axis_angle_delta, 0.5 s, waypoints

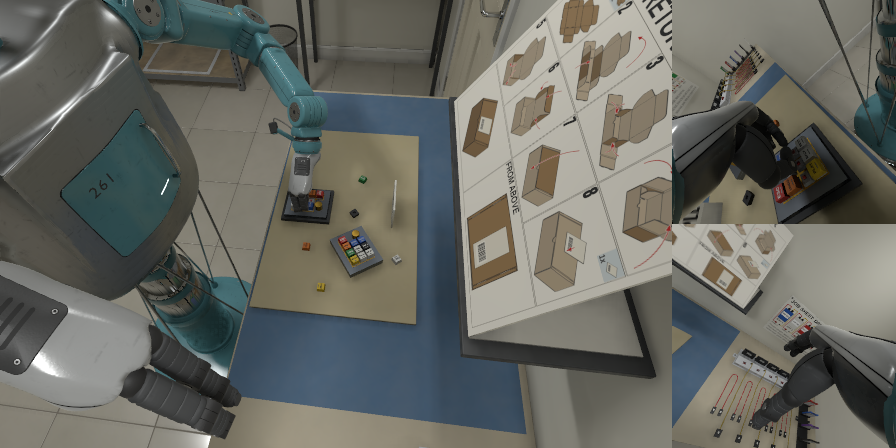R 472 -287 529, 0 0 -100, 100 0 0, 96, tips 15 -12 123, 21 106 124, 4 106 125. L 341 214 45, 0 0 -100, -22 97 0, 0, tips 18 -37 106, 19 -55 108, 6 -43 72. Base. Camera 628 -307 818, -20 52 -83, 95 32 -3

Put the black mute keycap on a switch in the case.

right position: 0.0 0.0 0.0; rotation: -0.43 -0.67 -0.61 0.1
left position: 2.8 0.7 0.5; rotation: 0.00 -0.26 -0.97 0.2; gripper: 1.3; thumb: 0.0 1.1 0.1; index: -0.2 -1.3 -0.1; middle: 0.0 0.0 0.2
base: -0.1 0.0 0.0
